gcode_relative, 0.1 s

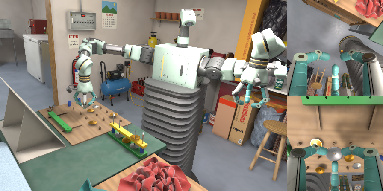R 437 -358 909, 0 0 -100, -69 -73 0, 37, tips 0 -29 132, 22 12 133, -22 12 133. L 323 420 1119, 0 1 -100, 64 -77 0, 31, tips 0 23 132, 20 -12 133, -20 -12 133. Base. Camera 1163 463 1410, -80 -49 -36, -54 84 8

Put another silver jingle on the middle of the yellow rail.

T1 G91 G1 X3.0 Y21.3 Z8.5 A0.0 B0.0 C0.0 S22.2
T2 G91 G1 X0.4 Y0.4 Z-0.3 A0.0 B0.0 C0.0 S30.8
